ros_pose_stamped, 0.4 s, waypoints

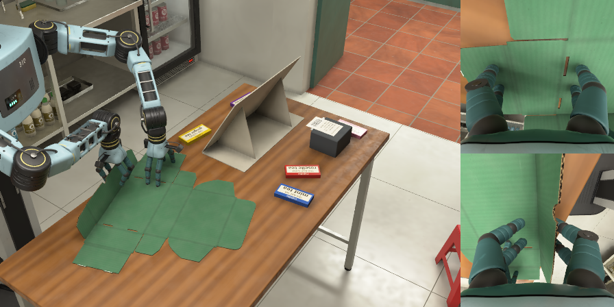R 389 23 841, 2 0 -100, -100 3 -2, 37, tips 19 -26 131, 19 27 131, -19 28 131, -19 -26 131. L 488 151 794, 1 0 -100, -3 -100 0, 112, tips 19 66 131, 19 -66 130, -19 -66 131, -19 67 130. Base. Camera 1140 -1170 1984, -23 76 -61, 96 29 0
right_pose: {position: {x: 0.3891, y: 0.0233, z: 0.8412}, orientation: {x: -0.697, y: 0.717, z: -0.009, w: 0.008}}
right_gripper: {position: 0.0366}
right_thumb: {thumb_x: 0.0186, thumb_y: -0.0259, thumb_z: 0.1308}
right_index: {index_x: 0.0186, index_y: 0.0268, index_z: 0.1312}
right_middle: {middle_x: -0.0186, middle_y: 0.0280, middle_z: 0.1314}
right_ring: {ring_x: -0.0186, ring_y: -0.0259, ring_z: 0.1307}
left_pose: {position: {x: 0.4880, y: 0.1505, z: 0.7945}, orientation: {x: -1.000, y: 0.013, z: -0.003, w: 0.001}}
left_gripper: {position: 0.1117}
left_thumb: {thumb_x: 0.0190, thumb_y: 0.0663, thumb_z: 0.1307}
left_index: {index_x: 0.0186, index_y: -0.0664, index_z: 0.1304}
left_middle: {middle_x: -0.0186, middle_y: -0.0660, middle_z: 0.1309}
left_ring: {ring_x: -0.0186, ring_y: 0.0666, ring_z: 0.1305}
base: {forward: 0.0000, left: 0.0000, turn_left: 0.000}

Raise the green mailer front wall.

right_pose: {position: {x: 0.4415, y: 0.0218, z: 0.8274}, orientation: {x: -0.695, y: 0.719, z: -0.001, w: 0.002}}
right_gripper: {position: 0.0306}
right_thumb: {thumb_x: 0.0186, thumb_y: -0.0260, thumb_z: 0.1309}
right_index: {index_x: 0.0186, index_y: 0.0213, index_z: 0.1303}
right_middle: {middle_x: -0.0186, middle_y: 0.0190, middle_z: 0.1299}
right_ring: {ring_x: -0.0186, ring_y: -0.0261, ring_z: 0.1307}
left_pose: {position: {x: 0.4863, y: 0.1516, z: 0.7892}, orientation: {x: -1.000, y: 0.017, z: 0.000, w: -0.002}}
left_gripper: {position: 0.1019}
left_thumb: {thumb_x: 0.0184, thumb_y: 0.0650, thumb_z: 0.1316}
left_index: {index_x: 0.0186, index_y: -0.0635, index_z: 0.1316}
left_middle: {middle_x: -0.0186, middle_y: -0.0640, middle_z: 0.1319}
left_ring: {ring_x: -0.0186, ring_y: 0.0636, ring_z: 0.1325}
base: {forward: 0.0000, left: 0.0003, turn_left: 0.000}
